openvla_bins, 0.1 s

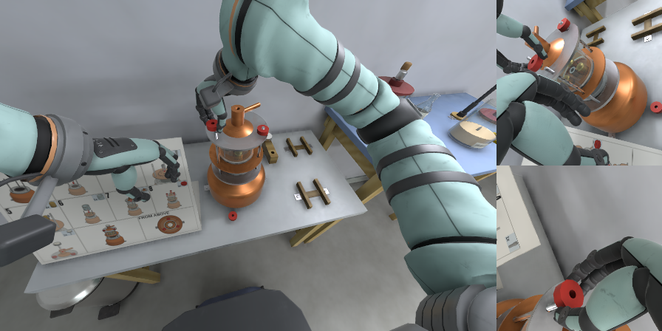R -71 -87 347, -6 62 79, -69 -60 41, 20, tips 13 23 104, 20 57 105, 5 55 105. L -148 32 272, -6 61 79, -57 62 -53, 36, tips 13 -15 104, 20 -64 106, 6 -63 105. Base. Head -14 37. Camera 525, 6 -62 -78

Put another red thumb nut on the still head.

128 129 129 129 127 129 17 128 128 128 128 128 128 128 128 128 128 128 128 128 128 128 114 128 128 128 128 128 128 128 128 128 128 128 128 128 128
